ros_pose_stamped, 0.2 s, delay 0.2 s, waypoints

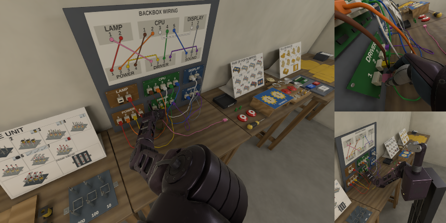R 427 -646 969, 67 -52 -53, -71 -66 -24, 6, tips 5 26 106, 14 50 107, 5 38 53, -8 36 47, -19 35 43. Base. Head -65 43. Camera 86 -78 1578, 31 -66 -68, -90 -43 0
pose: {position: {x: 0.4266, y: -0.6457, z: 0.9692}, orientation: {x: 0.778, y: -0.399, z: 0.477, w: 0.092}}
gripper: {position: 0.0061}
thumb: {thumb_x: 0.0050, thumb_y: 0.0255, thumb_z: 0.1062}
index: {index_x: 0.0144, index_y: 0.0504, index_z: 0.1073}
middle: {middle_x: 0.0054, middle_y: 0.0381, middle_z: 0.0529}
ring: {ring_x: -0.0085, ring_y: 0.0363, ring_z: 0.0466}
little: {little_x: -0.0187, little_y: 0.0353, little_z: 0.0426}
base: {forward: 0.0000, left: 0.0000, turn_left: 0.000}
head: {pan: -1.131, tilt: 0.752}

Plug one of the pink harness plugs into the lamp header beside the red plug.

pose: {position: {x: 0.4269, y: -0.6459, z: 0.9687}, orientation: {x: 0.775, y: -0.398, z: 0.481, w: 0.094}}
gripper: {position: 0.0000}
thumb: {thumb_x: 0.0142, thumb_y: 0.0540, thumb_z: 0.0974}
index: {index_x: 0.0172, index_y: 0.0254, index_z: 0.0976}
middle: {middle_x: 0.0053, middle_y: 0.0381, middle_z: 0.0529}
ring: {ring_x: -0.0086, ring_y: 0.0364, ring_z: 0.0462}
little: {little_x: -0.0182, little_y: 0.0347, little_z: 0.0436}
base: {forward: -0.0001, left: 0.0000, turn_left: 0.000}
